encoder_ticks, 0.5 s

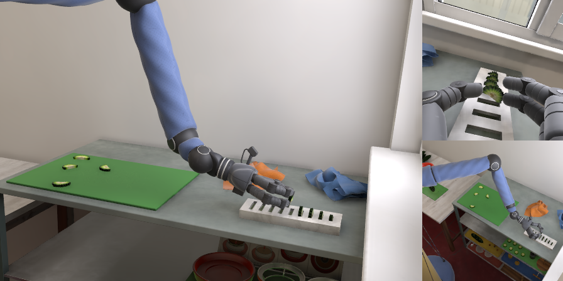R joints -39 97 -61 84 -55 -30 -33, -241 -1104 65, -73 -63 -26, -68 71 18, 32, tips 0 -27 158, 15 25 159, -15 28 160. Torso joints 863. Base. Camera -1106 -301 515, 82 -51 -26, -52 -85 5
1601,3147,1353,3007,1423,1705,1674,32,0,-27,158,15,25,159,-15,28,160,863,0,0,2048

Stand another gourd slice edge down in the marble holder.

1589,3144,1337,3014,1491,1676,1647,29,0,-26,158,15,25,159,-15,26,159,863,0,0,2048
